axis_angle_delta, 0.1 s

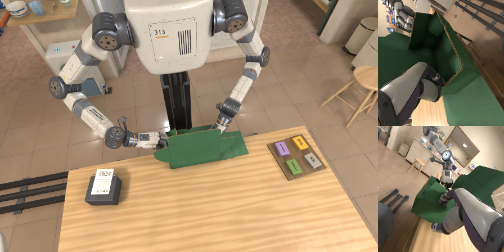R 291 -130 893, 1 37 -93, 2 93 37, 58, tips 15 10 125, 24 83 125, 7 84 125, -10 40 66, -21 39 59. L 330 120 835, 45 7 -89, -17 98 -1, 0, tips 14 -37 124, 23 -48 125, 5 -49 124, -10 -43 56, -22 -42 51. Base. Camera 804 -64 1762, -56 8 -82, 19 98 -4

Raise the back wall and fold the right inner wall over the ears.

right position: 0.1 0.1 -0.1; gripper: 6.0; thumb: 0.0 0.0 0.0; index: 0.0 0.3 0.0; middle: 0.0 0.0 0.1; ring: 0.0 0.0 -0.1; little: 0.0 0.0 -0.1
left position: 0.0 0.1 -0.5; rotation: 0.19 0.95 0.26 0.6; thumb: 0.7 -3.5 -1.7; index: -0.5 1.7 -0.9; middle: -0.1 1.6 -1.1; ring: 0.0 0.1 0.1; little: 0.1 0.0 0.0
base: 0.0 0.0 0.0
